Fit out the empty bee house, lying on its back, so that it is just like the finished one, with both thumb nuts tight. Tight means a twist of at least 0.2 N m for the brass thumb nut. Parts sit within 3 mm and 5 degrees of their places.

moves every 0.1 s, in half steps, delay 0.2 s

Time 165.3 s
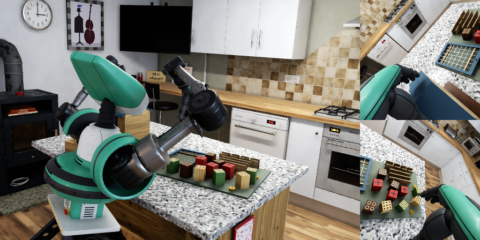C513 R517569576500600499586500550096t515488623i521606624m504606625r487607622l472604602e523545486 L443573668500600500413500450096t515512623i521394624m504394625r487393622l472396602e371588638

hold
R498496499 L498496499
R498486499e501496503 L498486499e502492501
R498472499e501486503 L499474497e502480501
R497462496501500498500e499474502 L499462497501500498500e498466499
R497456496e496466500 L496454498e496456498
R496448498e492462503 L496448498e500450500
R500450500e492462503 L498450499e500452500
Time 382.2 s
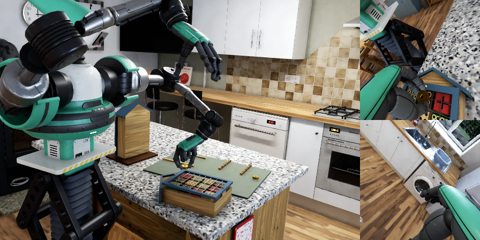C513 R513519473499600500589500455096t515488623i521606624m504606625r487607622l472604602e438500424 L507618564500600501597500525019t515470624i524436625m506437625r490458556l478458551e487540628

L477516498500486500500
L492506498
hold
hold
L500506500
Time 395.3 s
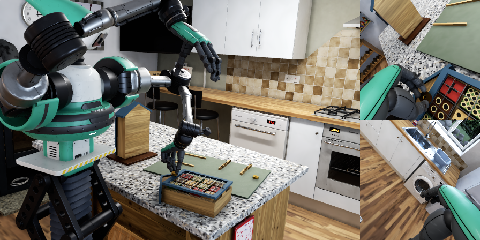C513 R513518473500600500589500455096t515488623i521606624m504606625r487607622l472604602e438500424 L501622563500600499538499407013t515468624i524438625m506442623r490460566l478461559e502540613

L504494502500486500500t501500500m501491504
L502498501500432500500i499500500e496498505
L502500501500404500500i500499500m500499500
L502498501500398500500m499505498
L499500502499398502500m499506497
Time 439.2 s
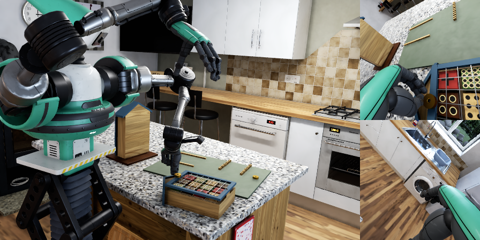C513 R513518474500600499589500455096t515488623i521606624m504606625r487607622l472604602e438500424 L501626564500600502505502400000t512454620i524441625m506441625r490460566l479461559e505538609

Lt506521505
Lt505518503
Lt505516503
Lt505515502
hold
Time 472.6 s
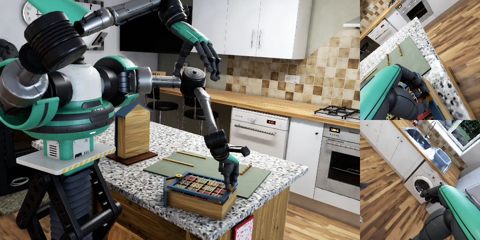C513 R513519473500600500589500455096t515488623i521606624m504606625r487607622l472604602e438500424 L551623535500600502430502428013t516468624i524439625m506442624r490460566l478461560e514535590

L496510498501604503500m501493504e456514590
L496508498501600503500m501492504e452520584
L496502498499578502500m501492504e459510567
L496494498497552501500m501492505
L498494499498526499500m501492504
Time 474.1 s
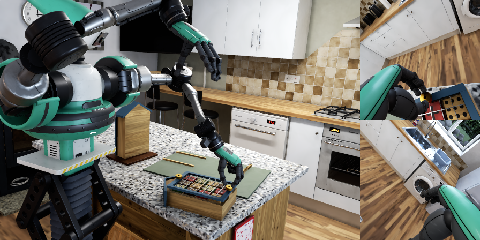C513 R513519473499600500589500455096t515488623i521606624m504606625r487607622l472604602e438500424 L551622535501600502402501518015t515468624i524439625m506439625r490460566l478461560e503537611

L501498498499396497500
L501498498501394498500
L500498500501394498500e534516412
L500500500499394497500
L500498500499394497500
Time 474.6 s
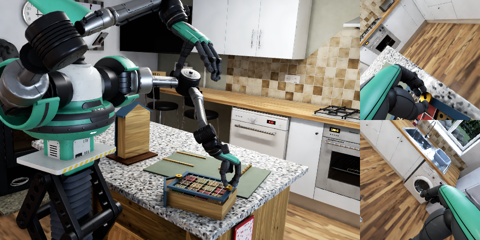C513 R513519473499600500589500455096t515488623i521606624m504606625r487607622l472604602e438500424 L551622535502600502421502439014t515468624i524439625m506439625r490460566l478461560e513540592

L500500500498394499500
L500498500498394499500e509512444
L500500500498404499500e508496446
L500506500e505486467
L500512500500502500500e502488492
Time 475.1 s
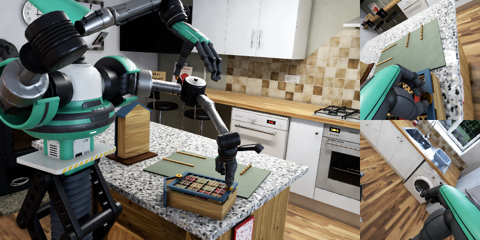C513 R513519473499600500589500455096t515488623i521606624m504606625r487607622l472604602e438500424 L551622535502600502505502400014t515468624i524439625m506439625r490460566l478461560e517544576

L499514502502552501500e499490515
L500510500501586503500e497480534
L500508500501600503500m500498502e494476544
L502508501501604503500e491482556
L503508499501604503500m501496503e485486566
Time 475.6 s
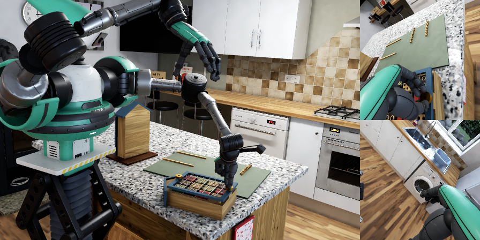C513 R513518473500600500589500455096t515488623i521606624m504606625r487607622l472604602e438500424 L551623535502600503477503403013t515468624i524439625m506441623r490460566l478461560e516539580

L500510500501604503500e481486571
L500508500502604501500m501494504
L498510499501604503500t500499500
L498510499501604503500m501493504e456508590
L496508498501600503500m501492504e452518585
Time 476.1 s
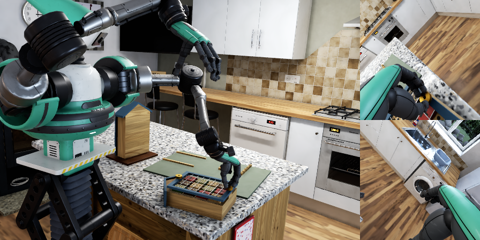C513 R513519473500600500589500455096t515488623i521606624m504606625r487607622l472604602e438500424 L551623535502600503409503459013t515468624i524439625m506442624r490460566l478461560e511535599

L496502498502578501500e460512563
L498494499500544500500m501491504e473512538
L499494497498480499500m500492504
L499498497498422499500m500494503
L500498496499394497500m500503499
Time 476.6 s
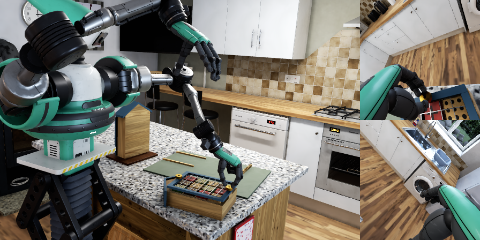C513 R513519473499600500589500455096t515488623i521606624m504606625r487607622l472604602e438500424 L551622535502600502402501518016t515467624i524439625m507435627r490460566l478461560e504538611

L502496496499388497500m500505497
L499496497499386497500m500505497e539512410
L500498500499386497500
L500498500499386497500
L500496500499388497500
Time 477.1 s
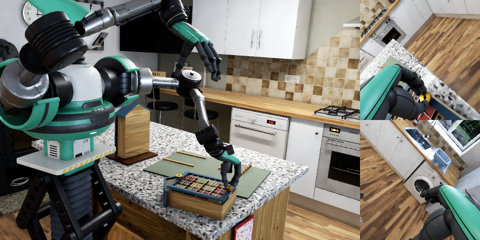C513 R513519473499600500589500455096t515488623i521606624m504606625r487607622l472604602e438500424 L551622534501600502429502429014t515467624i524439625m507438626r490460566l478461560e514541589

L498498499499388497500e510512438
L500500500499396497500e508496444
L500506500500444500500
L500512500500502500500
L499514502502554501500
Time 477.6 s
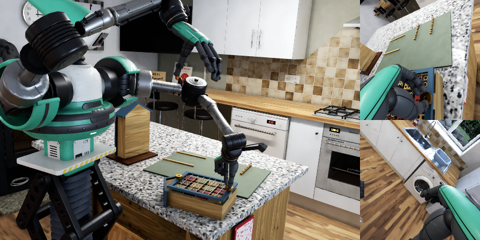C513 R513518473499600500589500455096t515488623i521606624m504606625r487607622l472604602e438500424 L552622534502600502518502402014t515467624i524439625m507438625r490460566l478461560e517544575

L500510500501586503500
L500510500501600503500
L500510500501602503500t499501500m500499502
L500510500501604503500
L500510500503604504500
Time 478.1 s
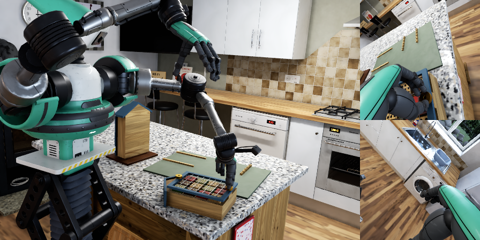C513 R513518473500600500589500455096t515488623i521606624m504606625r487607622l472604602e438500424 L551623535502600502460503408013t516467624i524439625m506439624r490460566l478461560e516540584

L499510497503604504500m500498503
L496510498501604503500t499500500m500497503
L496510498501604503500m500496503
L495510497501600503500
L495502497501578503500m501495503e460510563
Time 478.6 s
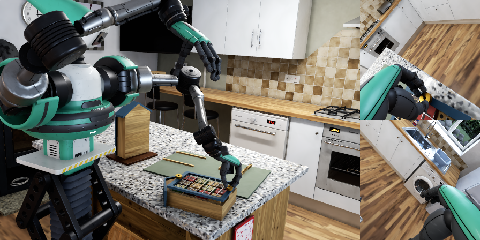C513 R513518473500600500589500455096t515488623i521606624m504606625r487607622l472604602e438500424 L552623535502600502403502476014t515468624i524439625m506441624r490460566l478461560e508536604

L494496499499552502500
L496494498500526500500m501495503
hold
Lm500497501
L500500500498502499500m500501499
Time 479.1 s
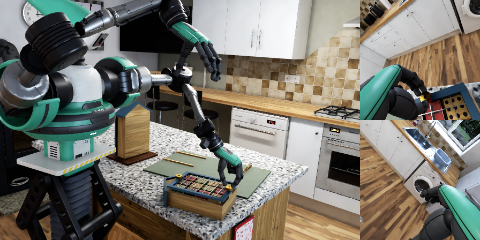C513 R513518473499600500589500455096t515488623i521606624m504606625r487607622l472604602e438500424 L551622535502600503403501525016t515468624i524439625m507437627r490460566l478461560e502537613

Lm500503498
hold
L498500499500498500500
L498500499502486501500
L500500500502468501500
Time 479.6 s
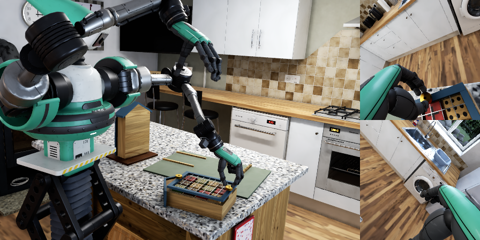C513 R513519473499600500589500455096t515488623i521606624m504606625r487607622l472604602e438500424 L551622535502600502403502526015t515468624i524439625m507438626r490460566l478461560e502537613

L501500498500438500500
L501498498498410499500
L501498498499396497500
L501498498499394497500
L501498498501394498500
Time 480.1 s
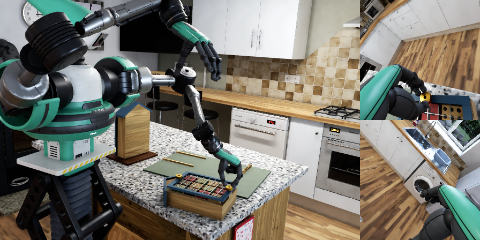C513 R513519473499600500589500455096t515488623i521606624m504606625r487607622l472604602e438500424 L551622535501600502403501474015t515468624i524439625m507438626r490460566l478461560e510538601

L500498500501392498500
L498498499499392497500
L498498499499394497500
L500500500501394498500e509508436
L500500500501404498500e508490444
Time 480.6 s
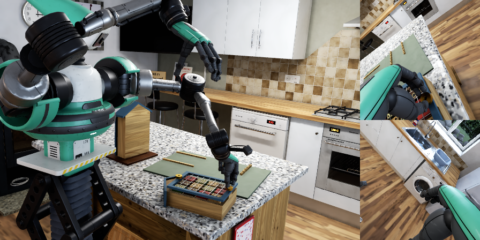C513 R513519473499600500589500455096t515488623i521606624m504606625r487607622l472604602e438500424 L551622535501600502468503405015t515468624i524439625m507438626r490460566l478461560e516545582

L501506498
L500516500500502500500
L499512502499552502500
L499510502499586502500
L502510501501602503500t500499500m500499501
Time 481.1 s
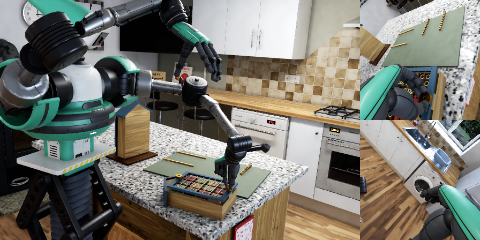C513 R513519473499600500589500455096t515488623i521606624m504606625r487607622l472604602e438500424 L551623535501600504511504401014t515468624i524439625m507439624r490460566l478461560e517543575

L503510499500604504500
L503510499500604504500t501499500m500497502
L501510498501604503500m500496503
L498510499501604503500
L498510499501604503500m500495504
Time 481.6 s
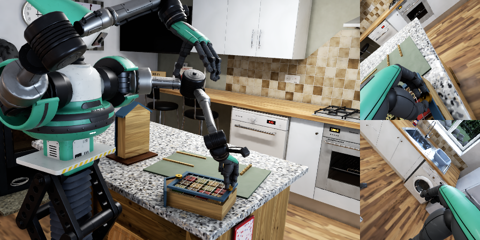C513 R513518473500600500589500455096t515488623i521606624m504606625r487607622l472604602e438500424 L551623535501600503430503429013t515468624i524439625m506441623r490460566l478461560e514537590

L498510499500604504500m501494504
L498510499501600503500m501493504e453512582
L496502498501578503500m501492504
L496494498500544500500
L499496497498482499500m501492504
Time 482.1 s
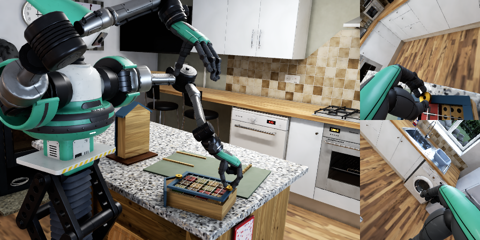C513 R513518473500600500589500455096t515488623i521606624m504606625r487607622l472604602e438500424 L552623535501600503400501509013t515468624i524439625m506442624r490460566l478461560e504536610

L501498498499424497500
L500498496499394497500m500501499
L500496496499388497500m500504497
L499496497500386496500m499504497
L498496499500386496500t499500500m500503499
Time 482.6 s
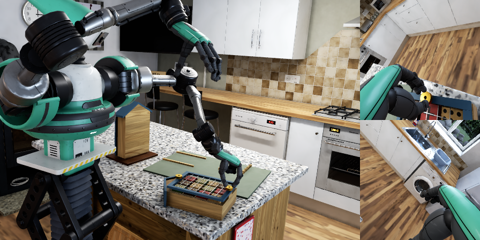C513 R513519473499600500589500455096t515488623i521606624m504606625r487607622l472604602e438500424 L552622535501600502407501464016t516467624i524439625m507435627r490460566l478461560e511539598

L498498499499388497500
L498498499499388497500m500501500
L500498500499388497500e510514438
L500500500499396497500e509492440
L500506500500444500500
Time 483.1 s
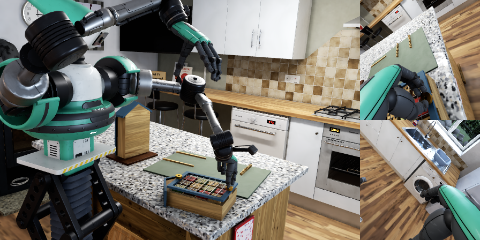C513 R513519473499600499589500455096t515488623i521606624m504606625r487607622l472604602e438500424 L551622535501600503484503401014t515467624i524439625m507439625r490460566l478461560e516545579

L500512500500502500500
L497514501501552503500
L500510500501584503500e498476532
L500510500501600503500t500501500m500498502e495472547
L500510500501604503500t499501500e490480562
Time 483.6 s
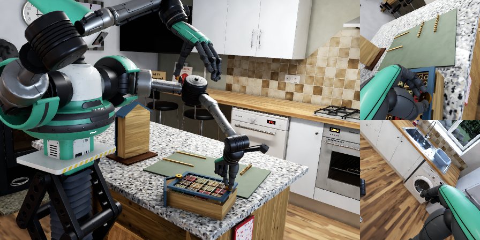C513 R513518473500600500589500455096t515488623i521606624m504606625r487607622l472604602e438500424 L551623534501600503496503400013t516467624i524439625m506440624r490460566l478461560e517541577

L500510500501604503500
L500510500503604504500m501497503
L498510499502604505500m501496503
L498510499500604504500
L496512498500604504500m501495503e458504591
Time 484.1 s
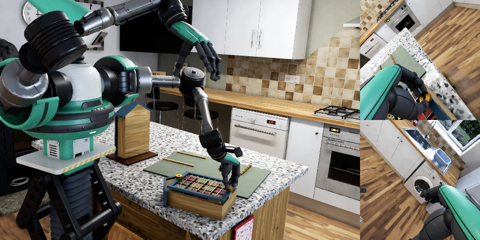C513 R513518473500600500589500455096t515488623i521606624m504606625r487607622l472604602e438500424 L552623535501600503418503443013t515468624i524439625m506441624r490460566l478461560e513536594

L496510500501600503500t499500500e452514584
L496502500501578503500m501494504e460512563
L496496500499550502500m501493504
L499496497498526499500m500494503
Lt501500500
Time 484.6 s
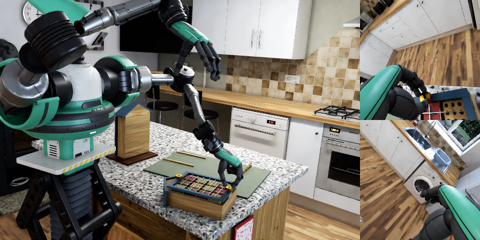C513 R513518474500600500589500455096t515488623i521606624m504606625r487607622l472604602e438500424 L552622535501600503402500518014t514468624i524439625m507440625r490460566l478461560e503536612

hold
L498500499500502500500m500502498
Lm500504497
hold
L500498500500498500500m500502499
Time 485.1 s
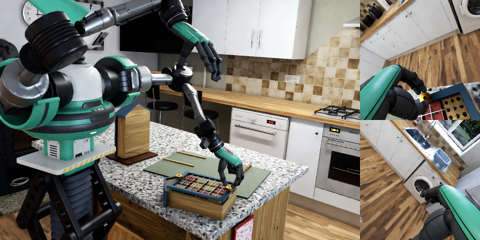C513 R513519473499600500589500455096t515488623i521606624m504606625r487607622l472604602e438500424 L551622534501600503403500526016t515468624i524439625m507436627r490460566l478461560e502536613

L500498500501486498500
L500498500499468497500
L498500499499438497500
L498500499499410497500
L501498498497396496500
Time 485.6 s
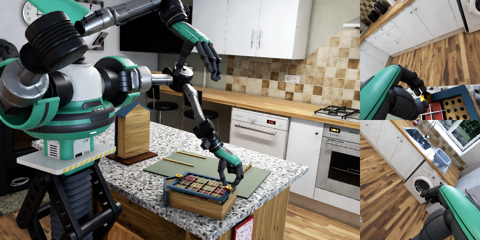C513 R513519473499600500589500455096t515488623i521606624m504606625r487607622l472604602e438500424 L551622535502600502400502509015t515468624i524439625m507438625r490460566l478461560e505537609

L501498498497394496500
L501500498499394497500e535514410
L498500499499394497500
L498498499498394499500
L500498500498392499500
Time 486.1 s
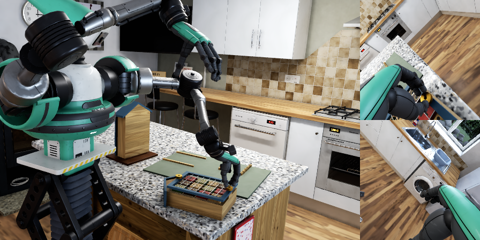C513 R513519473499600500589500455096t515488623i521606624m504606625r487607622l472604602e438500424 L552622535503600502434504425015t515468624i524439625m507438625r490460566l478461560e515541588

L500500500498394499500e509516440
L500502500498404499500e508494448
L500506500
L500512500500502500500
L499512502502552501500e499486511
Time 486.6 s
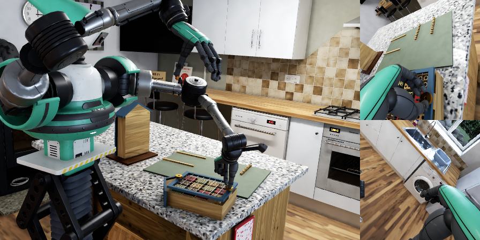C513 R513519473499600500589500455096t515488623i521606624m504606625r487607622l472604602e438500424 L552622535502600503518503402015t515468624i524439625m507438625r490460566l478461560e517543574

L500510500502586501500
L502508501501602503500m500499502
L502510501503604504500t499500500m500498502
L500510500503604504500m500497503
L500510500503604504500t498499500m500496503
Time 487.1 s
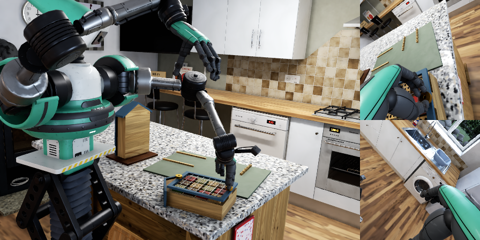C513 R513519473500600500589500455096t515488623i521606624m504606625r487607622l472604602e438500424 L551623535502600503460504408013t516468624i524439625m506441623r490460566l478461560e516538583

L500510500503604504500
L498510499503604504500m501495504e467496586
L496510498503604504500m501494504e457510593
L496510500503600504500e451522587
L496502500501578503500m501493504
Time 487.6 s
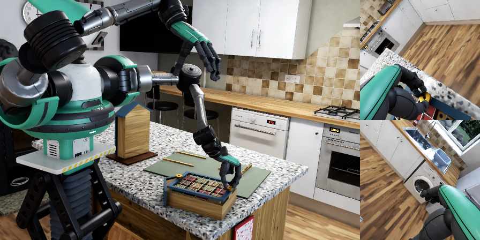C513 R513519473500600500589500455096t515488623i521606624m504606625r487607622l472604602e438501424 L552623535502600503403503476013t515468624i524439625m506441624r490460566l478461560e509535603

L498496499500544500500e474506539
L499496497498480499500m501493503
L499498497498422499500t501500500m500495502
L499498497496394498500
L501500498497388496500m499502499
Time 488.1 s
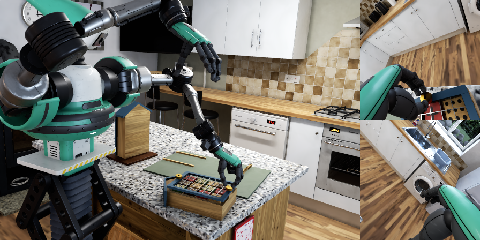C513 R513519473499600500589500455096t515488623i521606624m504606625r487607622l472604602e438501424 L551622535502600503400502503015t514467624i524439625m507436627r490460566l478461560e506538607

L498498499499386497500m500504497
L498496499499386497500m500504497
L498496499499388497500e522520419
L498498499499388497500m500501500
L499498497499388497500e509514436
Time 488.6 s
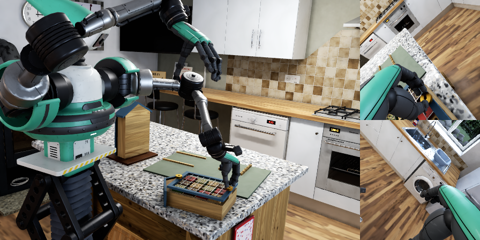C513 R513519473499600500589500455096t515488623i521606624m504606625r487607622l472604602e438500424 L552622535502600502446503416014t515467624i524439625m507438625r490460566l478461560e515543586

L500502500499396497500e507504445
L500506500
L499514502500502500500
L499512502501554503500
L500510500501586503500
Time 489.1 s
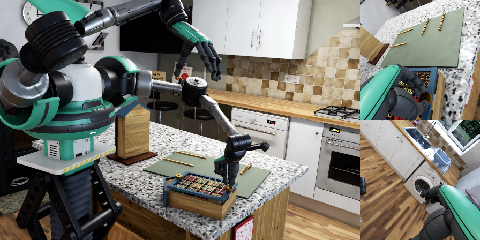C513 R513519473499600500589500455096t515488623i521606624m504606625r487607622l472604602e438500424 L551623535502600504518503402014t515467624i524439625m506439625r490460566l478461560e517545575

L500510500501600503500
L500510500503602504500t499501500m500498502
L501510498503604504500
L501510498503604504500t498501500
L500510500503604504500m500497502
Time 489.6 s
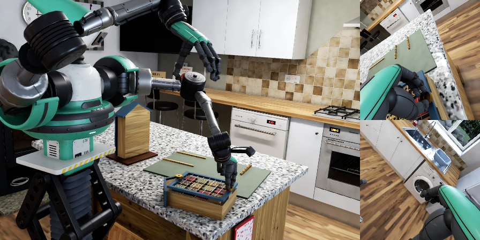C513 R513518473500600500589500455096t515488623i521606624m504606625r487607622l472604602e438500424 L551623535502600503445504417013t516467624i524439625m506440624r490460566l478461560e515539587

L498510499503604504500m501496503
L496510498503604504500
L496510498501600503500
L496502500501578503500m501495503e458508568
L494496499501552503500t500500501
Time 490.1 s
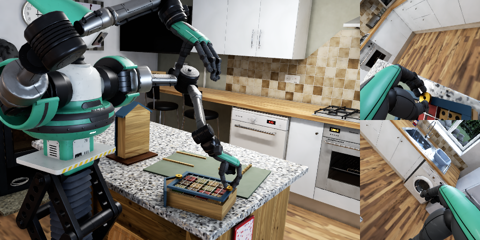C513 R513518473500600500589500455096t515488623i521606624m504606625r487607622l472604602e438500424 L552623535503600504400503493013t514468624i524439625m506440624r490460566l478461560e506536607

L497496496500528500500m500495503
hold
L498498499t501499499
Lm500502498
Lm500503498
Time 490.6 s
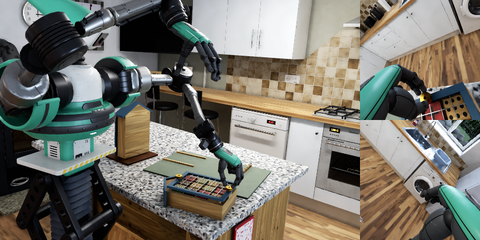C513 R513519473499600500589500455096t515488623i521606624m504606625r487607622l472604602e438500424 L551622534503600503403502526016t514468625i524439625m506435628r490460566l478461560e502537613

hold
hold
L501500498500486500500
L504500497500466500500
L504500497498436499500
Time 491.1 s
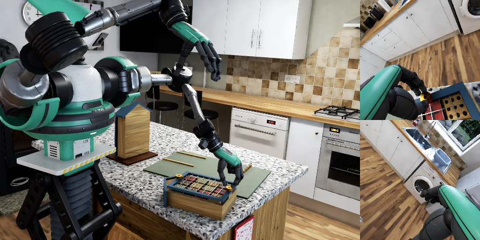C513 R513519473499600500589500455096t515488623i521606624m504606625r487607622l472604602e438500424 L551622535503600503403502525014t515467624i524439625m506438626r490460566l478461560e503537612

L501500498496410498500
L500498500497398496500e544506419
L500498500499394497500
L501498498499394497500
L499500497498394499500
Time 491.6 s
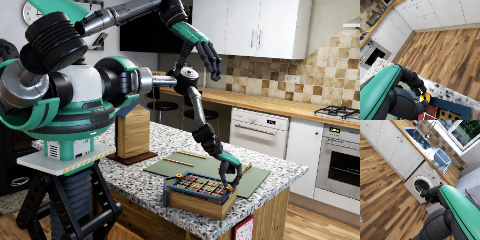C513 R513518473499600500589500455096t515488623i521606624m504606625r487607622l472604602e438500424 L552622535503600502410503456014t515467624i524439625m506438626r490460566l478461560e512539596

L498498499498394499500
L500498500499392497500
L500498500499394497500e509512440
L500500500498404499500e508496448
L500506500e504486469
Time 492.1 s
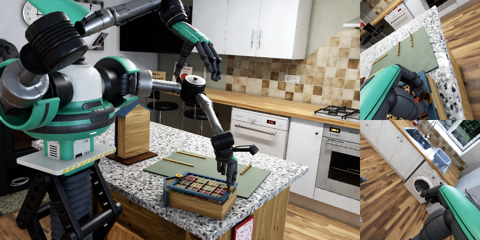C513 R513519473499600500589500455096t515488623i521606624m504606625r487607622l472604602e438500424 L552622534502600503487503401014t515467624i524439625m506438626r490460566l478461560e516545578

L500514500500502500500e502490492
L499512502500554500500e501484512
L499512502501586503500
L500510500503600504500
L503510499503604504500t499501501e491484556
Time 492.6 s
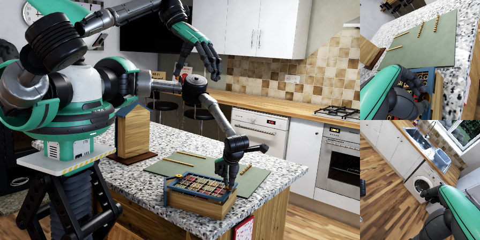C513 R513518473500600500589500455096t515488623i521606624m504606625r487607622l472604602e438500424 L551623535503600503495503400013t515467624i524439625m506440624r490460566l478461560e517540577

L503510499503604504500e486490565
L500510500501604503500m500496503e482484569
L500510500501604503500e475482579
L497510501503604504500m501494503e467494586
L497512501503604504500m501493504e457510593
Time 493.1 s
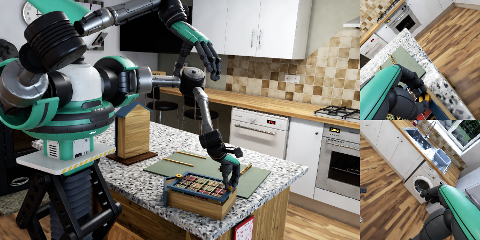C513 R513519473500600500589500455096t515488623i521606624m504606625r487607622l472604602e438501424 L552623534502600503418504443012t515467625i524439625m506442624r490460566l478461560e513535594

L497510501503600504500t500501500m501493504e452518590
L497502501502578501500m501492504e457516570
L499496502500544500500
L500496500498480499500t500501500m501491504e503510495
L501498498499424497500
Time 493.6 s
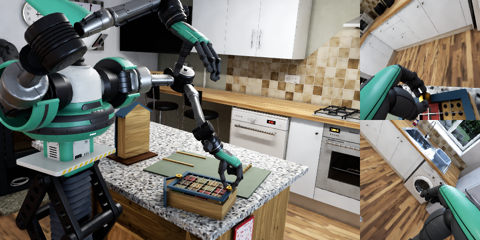C513 R513518473500600500589500455096t515488623i521606624m504606625r487607622l472604602e438501424 L551623535502600503402501518014t515468625i524439625m506440625r490460566l478461560e503537612

L500498496497394496500t500499500m500502499
L500498496497388496500t500499500m499505497
L499496497499386497500e540512404
L498496499499386497500m499503499
L498496499500388496500m500501500
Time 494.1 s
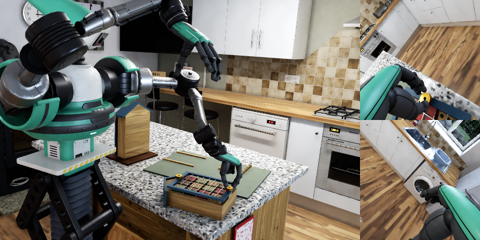C513 R513519473499600500589500455096t515488623i521606624m504606625r487607622l472604602e438500424 L552622534502600502416503445015t515468625i524439625m507437626r490460566l478461560e513541593

L498498499499388497500e515522429
L500498500497388496500e511512436
L500500500497396496500e508502448
L500506500
L500512500500502500500
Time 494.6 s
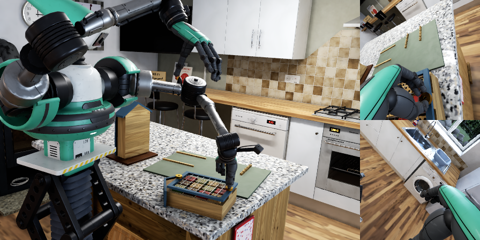C513 R513519473499600500589500455096t515488623i521606624m504606625r487607622l472604602e438500424 L552622535503600503504503400014t515468625i524439625m506438625r490460566l478461560e517545576

L499512502501554503500
L500510500503586504500
L502510501503600504500e496472540
L502510501503604504500e491478556
L500510500501604503500m500496503
